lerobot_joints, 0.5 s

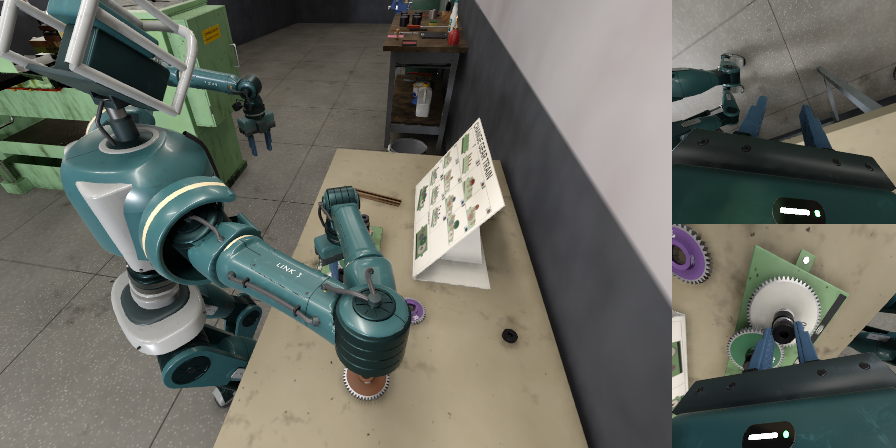R joints 105 78 -112 139 -94 82 165, 293 -278 84, 0 1 -100, -97 26 0, 28. L joints 119 61 -122 112 -79 80 -44, 419 292 132, 0 0 -100, 100 0 0, 46. Torso joints 392. Base. Camera -33 -674 687, 47 59 -66, 77 -64 -3
{"right_j1.pos": 105.1, "right_j2.pos": 78.4, "right_j3.pos": -112.4, "right_j4.pos": 139.3, "right_j5.pos": -93.6, "right_j6.pos": 82.4, "right_j7.pos": 165.3, "right_grip.pos": 25, "left_j1.pos": 119.3, "left_j2.pos": 61.0, "left_j3.pos": -121.6, "left_j4.pos": 111.8, "left_j5.pos": -79.1, "left_j6.pos": 79.9, "left_j7.pos": -44.2, "left_grip.pos": 42, "t1.pos": 392.0, "forward.pos": 0.0, "left.pos": 0.0, "turn_left.pos": 0.0}

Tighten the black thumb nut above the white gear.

{"right_j1.pos": 105.3, "right_j2.pos": 78.2, "right_j3.pos": -112.5, "right_j4.pos": 139.1, "right_j5.pos": -93.7, "right_j6.pos": 82.6, "right_j7.pos": 109.1, "right_grip.pos": 39, "left_j1.pos": 119.2, "left_j2.pos": 61.0, "left_j3.pos": -121.6, "left_j4.pos": 111.8, "left_j5.pos": -79.1, "left_j6.pos": 79.9, "left_j7.pos": -44.2, "left_grip.pos": 42, "t1.pos": 392.4, "forward.pos": 0.0, "left.pos": 0.1, "turn_left.pos": 0.0}
